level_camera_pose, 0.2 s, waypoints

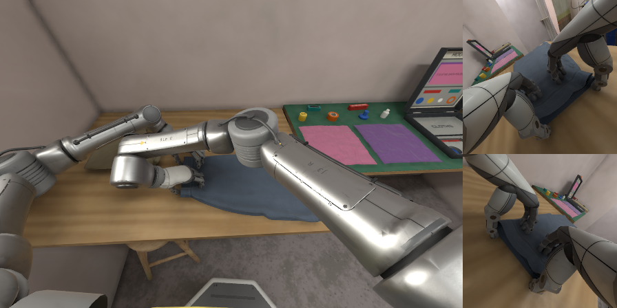R -165 559 350, 4 99 10, 89 -8 45, 64, tips 12 11 134, 25 91 135, 6 91 135, -11 92 131. L -171 559 451, 7 99 -13, -99 8 12, 64, tips 12 -11 134, 25 -91 135, 6 -91 136, -11 -92 131. Base. Head 3 48. Camera 1358, 0 74 67, 100 0 0
R459640338504599510589492545064t500500500i500500500m500500500r500500500 L457640363507599487401508512064t500500500i500500500m500500500r500500500 B500500500 E500500

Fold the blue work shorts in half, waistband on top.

R460641338500600507589496546054t501504500i500495500m500495500r499495500 L458641363503599487401504512053t501495500i500506500m500505500r500505500 E504500
